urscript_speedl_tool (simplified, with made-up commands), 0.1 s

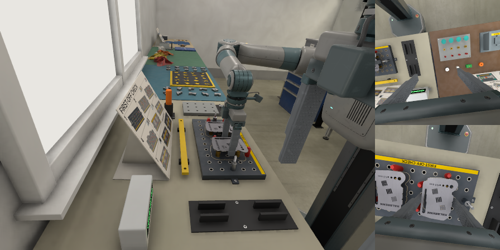R 187 442 648, 0 100 0, 7 0 -100, 99. L 165 172 161, 0 100 0, 7 0 -100, 128. Base. Camera 485, 3 49 87, 100 -6 0

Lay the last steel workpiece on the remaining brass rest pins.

right: speedl(in_tool([0.001, -0.003, 0.028, 0.00, 0.00, 0.00]), a=5)
right: rq_move(78)
left: speedl(in_tool([0.000, 0.000, 0.000, 0.00, 0.00, 0.00]), a=5)
left: rq_move(0)
set_base([0.000, 0.000, 0.00])
